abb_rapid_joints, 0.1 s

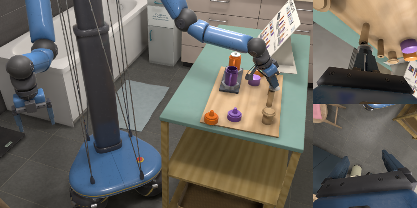R joints 16 12 102 0 -114 -16, 481 -332 181, 0 0 -100, 0 100 0, 94. L joints 37 30 57 -24 -65 54, 514 652 117, 7 52 -85, -100 8 -3, 11. Torso joints 815. Base. Camera 1465 -259 886, -76 29 -58, 37 93 -2
T_ROB_R: MoveAbsJ [16.2,11.9,101.6,0.0,-113.5,-16.2], vmax, fine, tool0;
T_ROB_R: g_MoveTo 94.0;
T_ROB_L: MoveAbsJ [37.5,30.0,56.7,-23.9,-65.3,54.5], vmax, fine, tool0;
T_ROB_L: g_MoveTo 10.8;
Set_torso [814.9];
Set_base [0.0,0.0,0.0];

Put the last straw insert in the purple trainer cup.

T_ROB_L: MoveAbsJ [37.5,29.6,59.1,-23.6,-67.2,53.6], vmax, fine, tool0;
T_ROB_L: g_MoveTo 8.9;
Set_base [-0.1,0.1,0.0];
